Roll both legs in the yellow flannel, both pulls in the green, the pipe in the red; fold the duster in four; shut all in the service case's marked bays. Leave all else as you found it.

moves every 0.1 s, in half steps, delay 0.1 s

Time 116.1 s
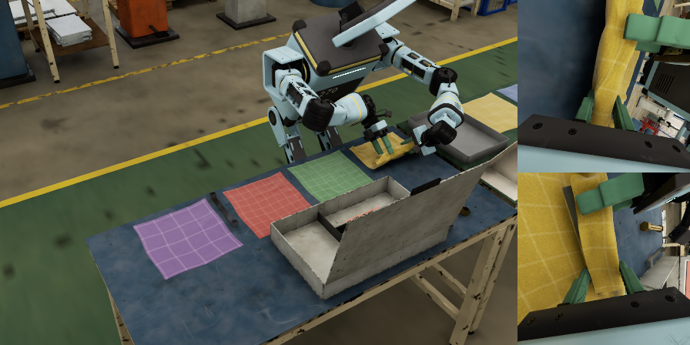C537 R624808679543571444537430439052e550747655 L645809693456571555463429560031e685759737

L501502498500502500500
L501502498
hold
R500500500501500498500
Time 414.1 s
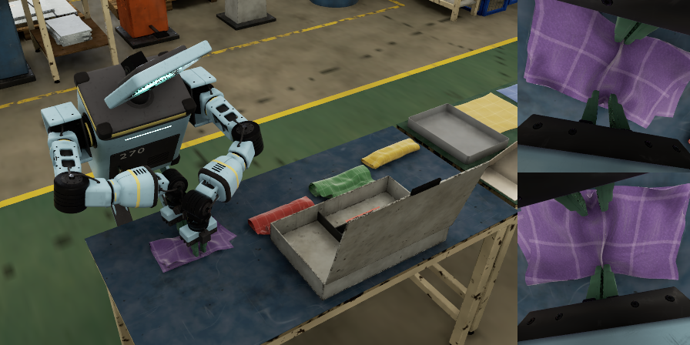C537 R435815575506600494424500435002e365743545 L451815555494600506576500565019e489747618

hold
L502506501502500501510
hold
L499506502500500500503
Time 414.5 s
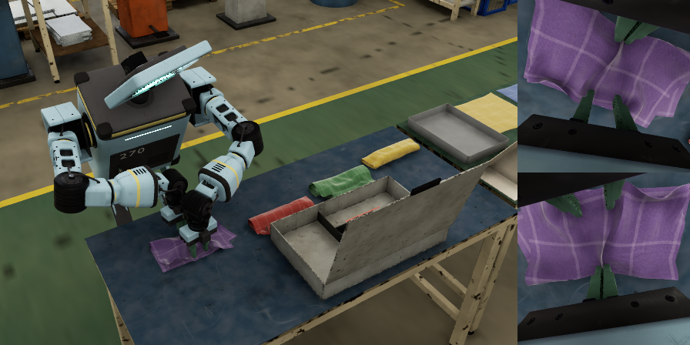C537 R435815575506600494424500435002e365743545 L451815555494600506576501565038e489747618

L499502502
L500498500503500499504
L500496500
L500494500500500500500
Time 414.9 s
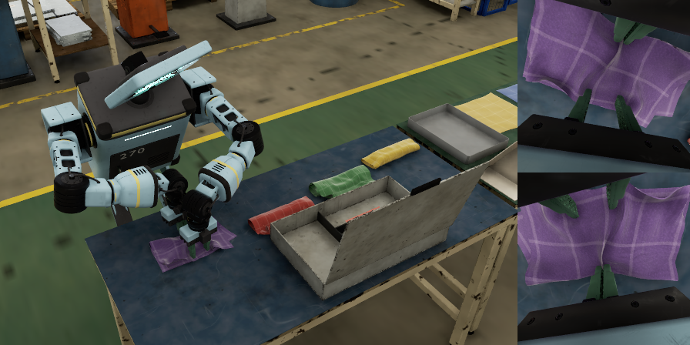C537 R435815575506600494424500435002e365743545 L451815555495600507576500565044e489747618

L504496495
L509498491
L510500487
L508500488500500500503
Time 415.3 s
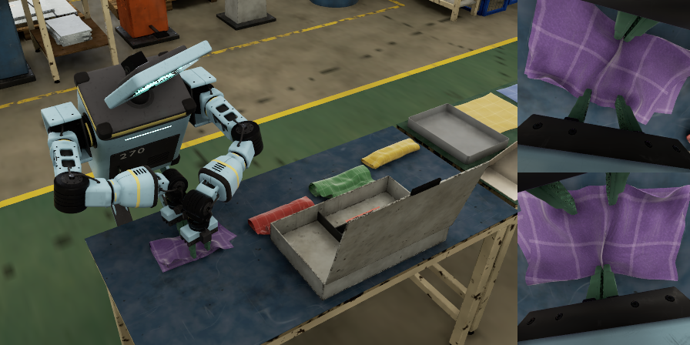C537 R435815575506600494424500435002e365743545 L452814554494600507576500565044e489747618

L505502493
L501504498
L501508498
L501508498
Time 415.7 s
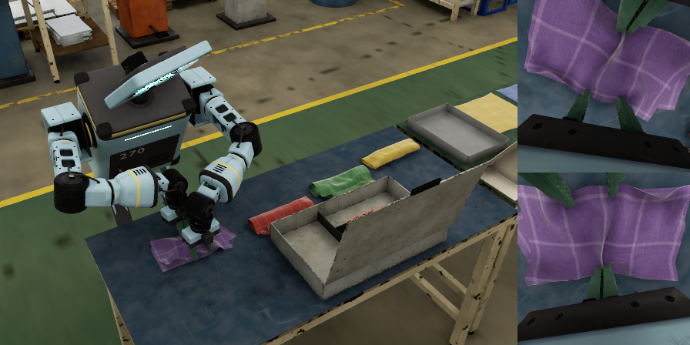C537 R435815575506600494424500435002e365743545 L453814553494600507576500565047e488748617

L500508500500500500497
L502508501
hold
hold
hold
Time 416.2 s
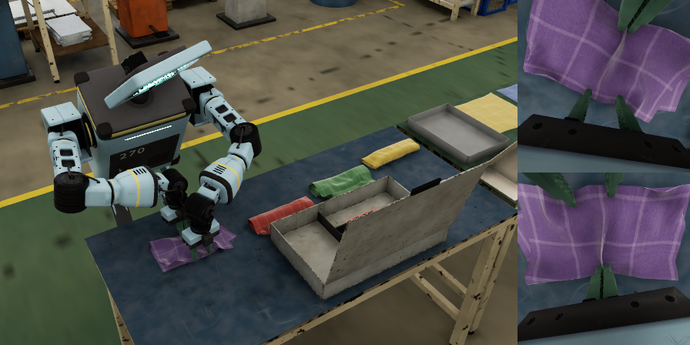C537 R435815575506600494424500435002e365743545 L453815552494600506576500565044e488748617

hold
L501508503500500500497
L503508503500500500490
L505508504
L507508505502500501497e504496502
L507508505
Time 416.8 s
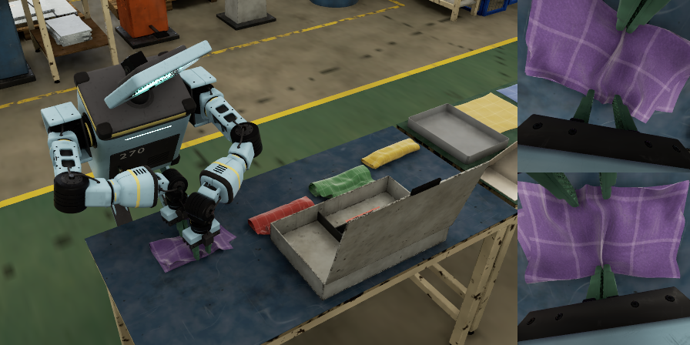C537 R435815575506600494424500435002e365743545 L454815553494600506576500565032e489748618

L505508504500500500496
L505508504
L505508504500500500494
L507508505
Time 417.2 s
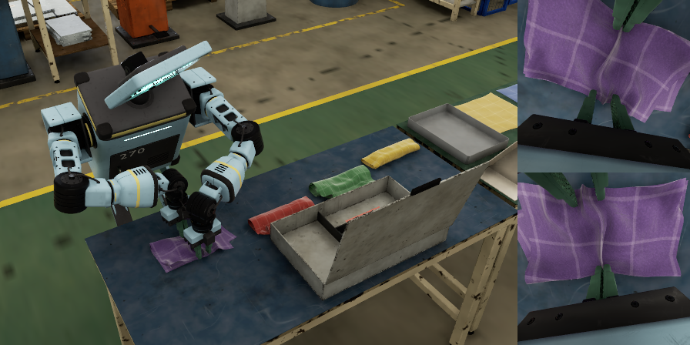C537 R435815575506600494424500435002e365743545 L455815554494600506576500565023e489747618

L505508504502500501496
L507508505
L505508504500500500495
L507508505
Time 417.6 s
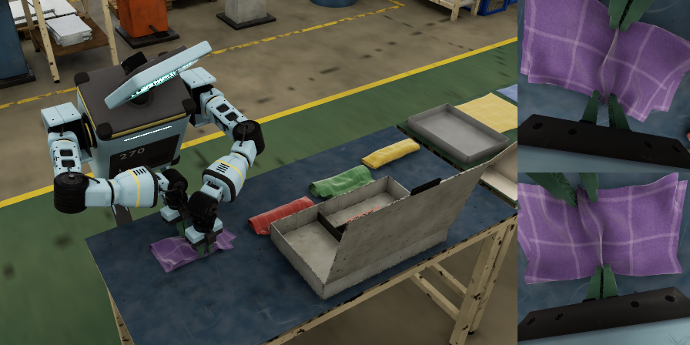C537 R435815575506600494424500435002e365743545 L456815554494600506576500565014e491747619

L505508504500500500496
L505508504
L505508504502500501497
L507508505
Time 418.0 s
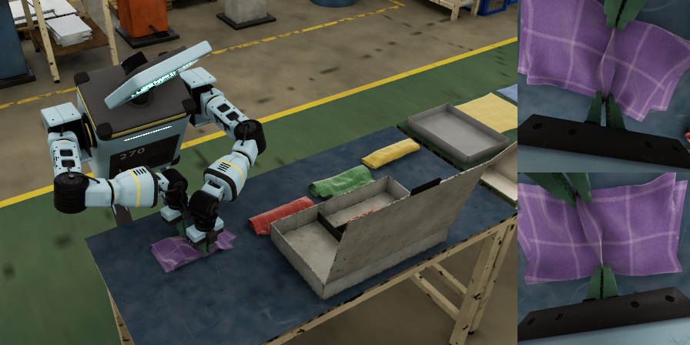C537 R435815575506600494424500435002e365743545 L456815555494600506576500565005e491747620

L507508505
L507508505
L505508504
hold
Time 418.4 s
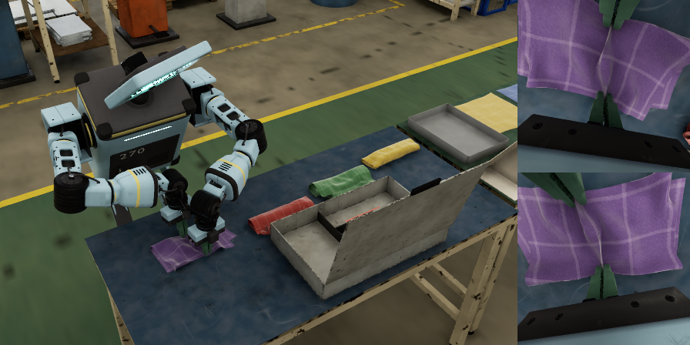C537 R435815575506600494424500435002e365743545 L457815556494600506576500565004e492747620

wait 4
R500498500 L502504501
R502492501 L500498500
R502486501 L498490499
R504482502 L496482498500500500495
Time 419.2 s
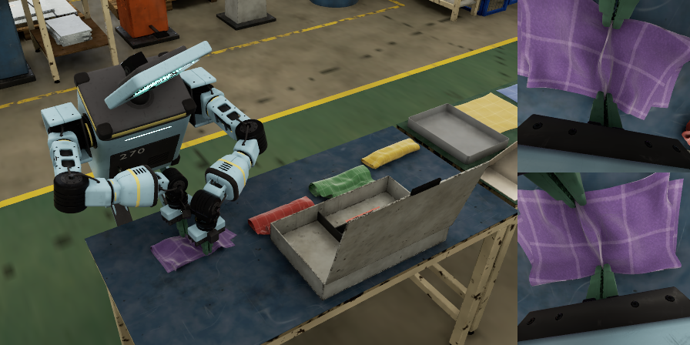C537 R436813575506600494424500435002e365742545 L457814556494600507576500565003e492747620

R504480502 L495476498
R502480501 L495476498
R502484501 L495482498
R502490501 L496490498
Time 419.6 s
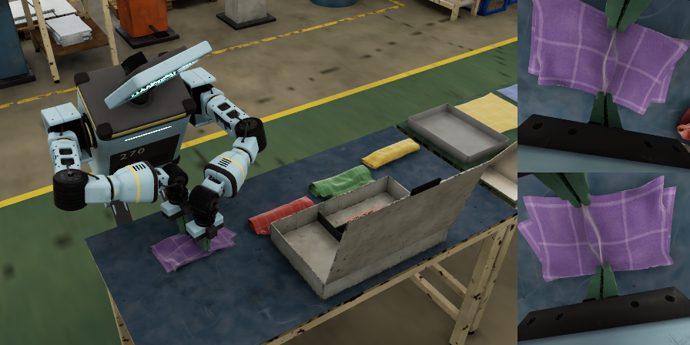C537 R436809575506600494424500435002e365740545 L456809555494600507576500565003e492745620

hold
L500498500
R500500500
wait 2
R500502500496500498500 L495502502502500501500
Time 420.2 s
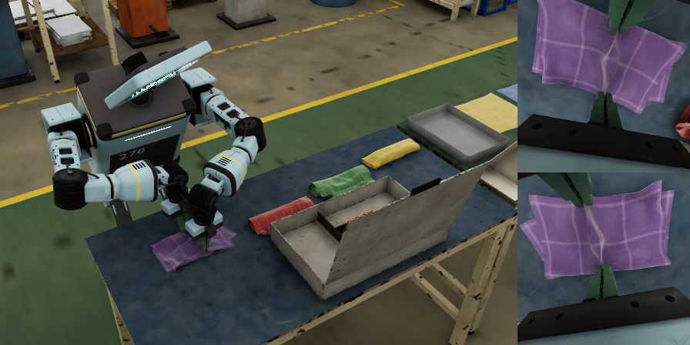C537 R436809575506600494424500435002e365740545 L456809555494600507576500565003e492744620

R498504499495500496500 L489502504505500504500
R497506501493500495500 L483504508507500505500
R497508501492500494500 L483506510508500506500
R498510499493500495500 L482510512508500506500
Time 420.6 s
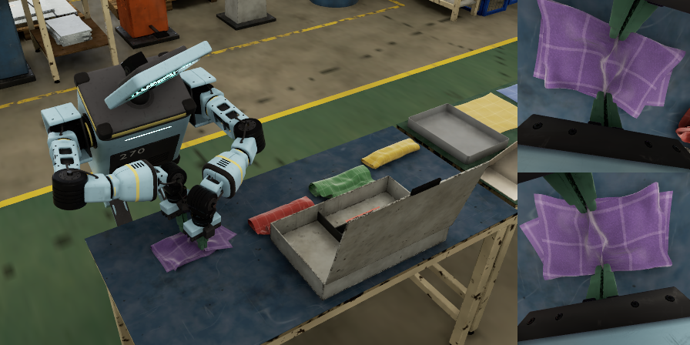C537 R436810575509599490424500435002e364740545 L453809556491599510576500565003e491745619

R496512498495500496500 L483512514508500508500e494506493
R496514500e498500499 L483512514508500508500
R498514499499500497500 L484512512507500505500
R500510500499500497500 L487512510505500504500
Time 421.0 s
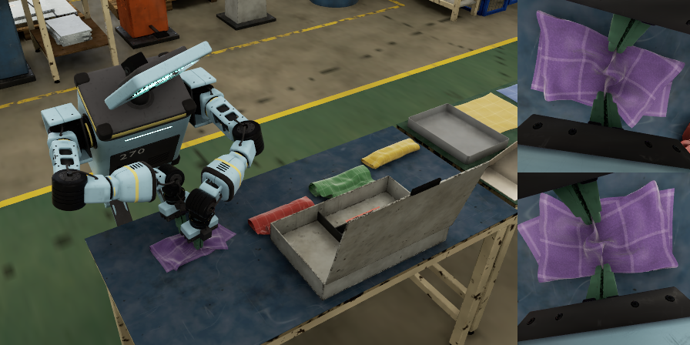C537 R435813575512598486424500435002e364740545 L449812559486598517576500565003e490747618

R498508499498500499500 L492510508505500504510
L496506505504500502505
L499504502500500500510
hold
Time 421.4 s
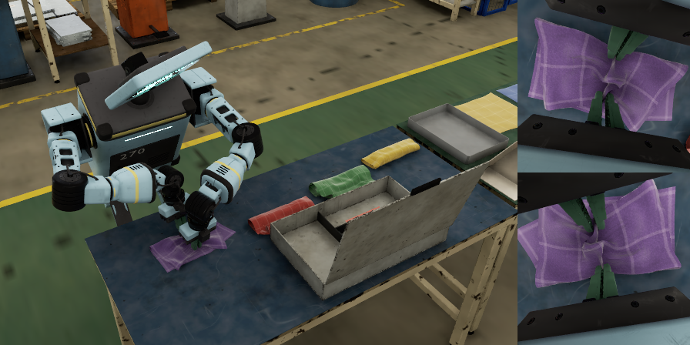C537 R435814575513598486424500435002e364741545 L448814561484597519576500565006e489749618

hold
hold
L500500500500500500508
hold
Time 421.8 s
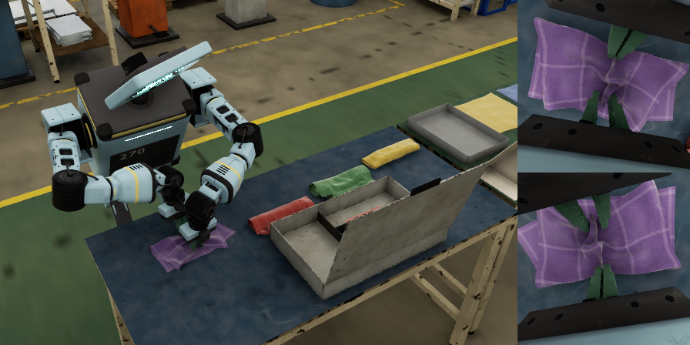C537 R435814575512598486424500435002e364741545 L448814561484597518576500565025e490749618

L500498500
L500494500
L501486498500500500504
L501478498
